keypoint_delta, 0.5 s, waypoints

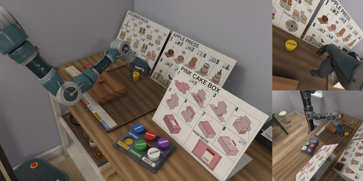R 20 698 1053, 0 100 -1, 90 0 43, 61, tips 15 8 124, 23 85 125, 7 84 125, -10 40 66, -21 39 60. Base. Camera 812, 1 60 80, 100 -1 0

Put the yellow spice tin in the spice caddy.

R480522632507500500496499502t500500500i500500500m500500500r500500500l500501499 B500500500
